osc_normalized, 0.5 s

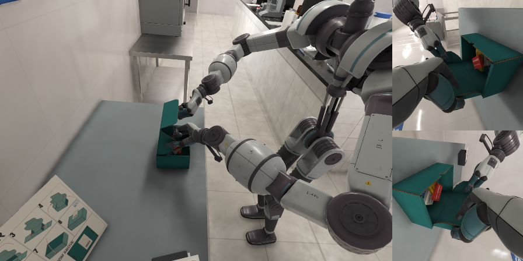R 671 -101 952, 90 -1 -44, 1 100 0, 15, tips 21 31 153, 23 79 155, 8 54 93. L 674 96 951, 90 -2 -44, 2 100 1, 17, tips 21 -29 153, 24 -79 155, 9 -54 93. Base. Camera 637 792 1575, -8 -77 -63, -100 4 8

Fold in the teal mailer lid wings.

[0.000, 0.000, 0.000, 0.000, 0.000, 0.000, 0.84, 0.000, 0.000, 0.000, 0.007, -0.061, 0.001, 0.000, 0.000, 0.000, 0.000, 0.000, 0.000, 0.000, 0.000, 0.000, 0.83, 0.000, 0.000, 0.000, 0.007, 0.069, 0.001, 0.000, 0.000, 0.000, 0.000, 0.000, 0.000]
